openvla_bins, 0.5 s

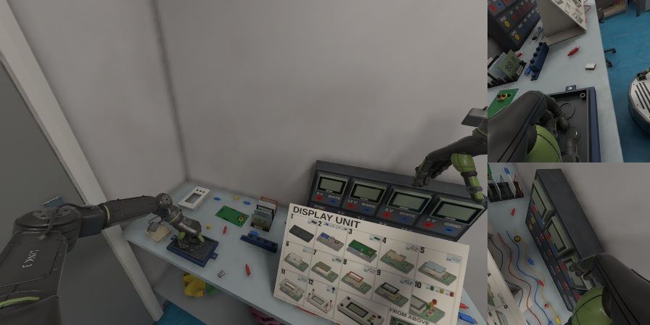R 507 68 419, 3 99 15, -9 -15 99, 96, tips 15 -12 123, 21 106 124, 4 106 125, -13 107 122, -28 104 102. L -207 346 664, 1 96 28, -100 1 -2, 6, tips 17 -32 107, 18 -61 109, 6 -45 64, -10 -42 57, -22 -41 52. Base. Head 19 28. Camera 626, 0 -88 -47

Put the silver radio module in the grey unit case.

128 128 128 128 128 128 255 128 128 128 128 128 128 128 128 128 128 128 128 128 128 128 128 128 128 128 128 128 41 127 133 129 127 121 128 128 129 133 128 129 132 128 128 130 128 128 128 128 128
